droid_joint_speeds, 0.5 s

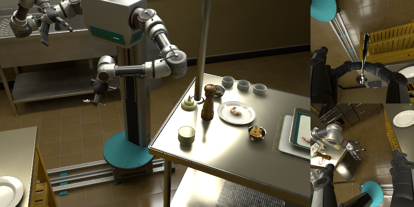R joints 68 35 -35 124 -96 85 -47, 440 -47 426, 32 70 -63, 67 -64 -37, 126, tips 0 -75 145, 23 74 147, 0 74 147, -23 74 147. L joints 69 58 -79 114 -104 70 84, 485 211 130, 19 -25 -95, 87 49 4, 2, tips 0 12 128, 23 -82 144, 0 -7 131, -23 -82 144. Torso joints 893. Base. Camera 1361 1159 1058, -67 -44 -60, -55 83 0

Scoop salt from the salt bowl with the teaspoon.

[0.28, -0.23, -0.18, 0.15, 0.06, 0.25, 0.55, 0.00, 0.000, 0.000, 0.000, 0.000, 0.000, 0.000, 0.000, 0.000, 0.000, 0.000, 0.000, 0.000, -0.14, -0.30, -0.16, 0.36, -0.62, -0.17, 0.10, 1.00, 0.000, 0.000, 0.000, 0.000, 0.000, 0.000, 0.000, 0.000, 0.000, 0.000, 0.000, 0.000, -0.001, 0.000, 0.000, 0.000]
